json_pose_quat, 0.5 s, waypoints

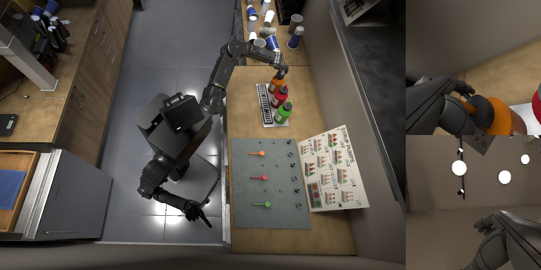R 352 -245 372, 80 -18 57, -57 3 82, 81, tips 13 -10 103, 18 89 104, 3 90 105, -11 90 102, -24 88 86. L 234 772 173, -1 -1 -100, -40 -92 1, 78, tips 13 6 105, 20 -85 105, 5 -84 106, -8 -34 55, -17 -32 50. Base. Camera 381 -273 1275, -25 33 -91, 81 58 -1
{"right": {"position": [0.352, -0.245, 0.372], "rotation": [0.662, 0.378, 0.272, 0.587], "gripper": 0.081, "thumb": [0.013, -0.010, 0.103], "index": [0.018, 0.089, 0.104], "middle": [0.003, 0.090, 0.105], "ring": [-0.011, 0.090, 0.102], "little": [-0.024, 0.088, 0.086]}, "left": {"position": [0.234, 0.772, 0.173], "rotation": [0.006, 0.979, -0.202, -0.003], "gripper": 0.078, "thumb": [0.013, 0.006, 0.105], "index": [0.020, -0.085, 0.105], "middle": [0.005, -0.084, 0.106], "ring": [-0.008, -0.034, 0.055], "little": [-0.017, -0.032, 0.050]}, "base": [0.000, 0.000, 0.000]}

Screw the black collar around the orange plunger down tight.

{"right": {"position": [0.353, -0.244, 0.372], "rotation": [0.662, 0.377, 0.273, 0.587]}, "left": {"position": [0.225, 0.757, 0.173], "rotation": [0.000, 1.000, 0.008, 0.001], "gripper": 0.077, "thumb": [0.014, 0.006, 0.104]}}
